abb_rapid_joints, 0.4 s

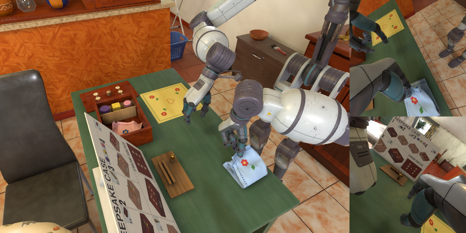R joints 42 41 -55 117 17 -81 62, 598 -117 96, 0 0 -100, 100 -3 0, 33, tips 21 21 153, 22 94 155, 9 54 93. L joints 48 28 -52 100 52 -94 -38, 570 90 61, 0 48 -88, 0 88 48, 0, tips 19 -47 153, 25 -64 155, 9 -56 79. Torso joints 554. Base. Camera 1061 368 695, -44 -60 -67, -81 59 0
T_ROB_R: MoveAbsJ [42.1,40.5,-55.2,117.1,16.8,-80.8,61.7], vmax, fine, tool0;
T_ROB_R: g_MoveTo 33.0;
T_ROB_R: Set_thumb [21.4,21.0,153.1];
T_ROB_R: Set_index [21.8,94.4,154.9];
T_ROB_R: Set_middle [8.6,54.4,92.9];
T_ROB_L: MoveAbsJ [47.6,28.2,-52.3,99.6,51.6,-94.2,-38.1], vmax, fine, tool0;
T_ROB_L: g_MoveTo 0.0;
T_ROB_L: Set_thumb [19.4,-47.4,152.8];
T_ROB_L: Set_index [25.1,-63.7,154.7];
T_ROB_L: Set_middle [8.9,-55.9,78.5];
Set_torso [553.6];
Set_base [0.0,0.0,0.0];

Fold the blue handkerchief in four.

T_ROB_R: MoveAbsJ [42.0,40.6,-55.1,117.1,16.9,-80.7,61.7], vmax, fine, tool0;
T_ROB_R: g_MoveTo 33.3;
T_ROB_R: Set_thumb [21.2,21.2,153.3];
T_ROB_R: Set_index [21.1,94.4,155.1];
T_ROB_R: Set_middle [8.6,54.4,93.1];
T_ROB_L: MoveAbsJ [47.4,26.8,-54.1,98.1,49.3,-94.0,-37.6], vmax, fine, tool0;
T_ROB_L: Set_thumb [22.0,-56.7,150.3];
T_ROB_L: Set_index [26.9,-52.5,150.6];
T_ROB_L: Set_middle [8.9,-56.1,78.6];
Set_base [0.0,0.1,0.0];
